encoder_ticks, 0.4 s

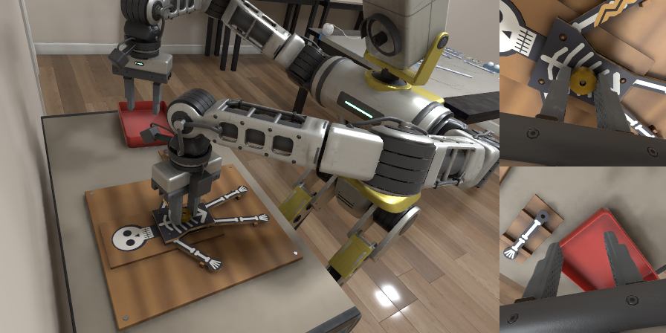R joints 127 51 -120 90 -68 90 -17, 468 -306 112, 0 0 -100, 76 -65 0, 45. L joints 103 -2 -105 58 109 -84 -25, 510 -39 35, 0 0 -100, -99 -13 0, 26. Torso joints 237. Base. Camera 746 327 483, -58 -56 -59, -77 61 18
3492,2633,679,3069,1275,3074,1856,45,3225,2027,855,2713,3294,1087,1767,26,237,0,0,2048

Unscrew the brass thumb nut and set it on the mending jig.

3492,2633,679,3069,1275,3074,1857,45,3247,2022,818,2714,3334,1106,2340,1,237,0,0,2048
